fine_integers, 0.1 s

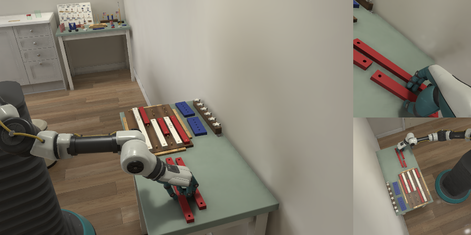R 484 -646 20, 11 -3 -99, 96 -27 12, 27, tips 14 26 124, 24 68 126, 7 68 126, -10 40 66, -21 39 60. Base. Camera 151 -1215 663, 44 75 -49, 85 -52 -4
48428,-64595,2048,24305,18420,1152,2661,1447,2602,12446,2384,6766,12572,650,6759,12561,-963,4014,6553,-2137,3887,5968,0,0,0

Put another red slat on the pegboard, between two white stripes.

48427,-64572,1786,24303,18412,1141,2654,1377,2590,12449,2379,6760,12573,653,6755,12565,-965,4015,6562,-2093,3901,5919,-3,-20,-2
